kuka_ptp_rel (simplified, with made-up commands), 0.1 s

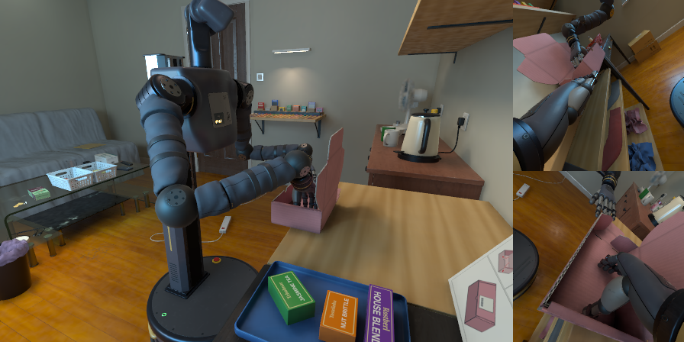R joints 38 34 -52 107 71 -70 -35, 438 -51 766, 1 2 -100, 6 100 2, 89, tips 15 -5 124, 21 99 125, 4 99 125, -12 99 122, -28 99 105. L joints -15 26 15 109 89 -82 -82, 358 235 723, 18 -39 -90, -21 88 -42, 29, tips 55 -104 74, 26 -141 100, 4 -154 102, -17 -146 97, -40 -123 85. Torso joints 620. Base. Camera 631 -799 1154, -41 86 -31, 91 43 -1

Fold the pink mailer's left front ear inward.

R: GRIP(74.3)
L: PTP_REL {A1 3.63, A2 -0.01, A3 -3.12, A4 -1.47, A5 -1.30, A6 -0.48, A7 2.57}
L: GRIP(28.7)
L: SET_ring({ring_x 0.1, ring_y 1.3, ring_z 1.3})
